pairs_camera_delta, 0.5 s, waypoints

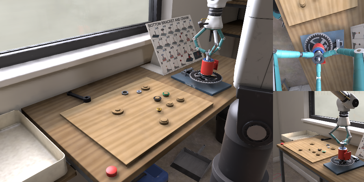R 353 -162 1157, 0 89 46, 0 -46 89, 33, tips 0 -23 167, 18 11 166, -21 12 167. Base. Camera 532, 0 -89 -46

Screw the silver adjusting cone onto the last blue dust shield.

position x=+0 y=+5 z=+3 rotation rx=-0.1 ry=+20.3 rz=+10.5 grip=-15 thumb thumb_x=+0 thumb_y=+10 thumb_z=-4 index index_x=-15 index_y=-5 index_z=-8 middle middle_x=+17 middle_y=-10 middle_z=-9 | base forward=+0 left=+0 turn_left=+0.0
